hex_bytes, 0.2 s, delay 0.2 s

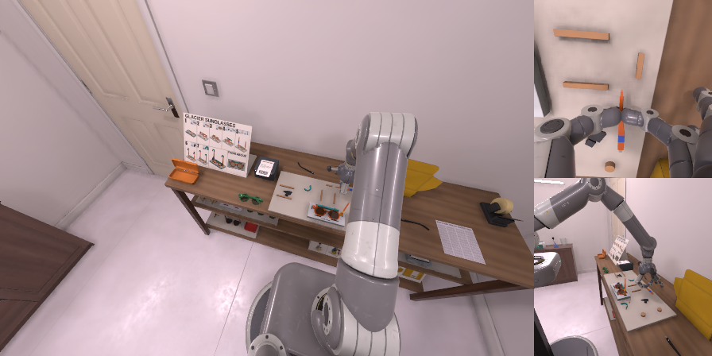R 403 819 560, 7 100 -2, 27 0 96, 0, tips 0 -14 159, 30 102 172, 0 7 161, -30 106 171. Base. Camera 870, 0 80 61, 100 0 0

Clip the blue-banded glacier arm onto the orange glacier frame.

85D79174383F6C3536FFF80080D7FA8008127F78007E77F3800800800800800800
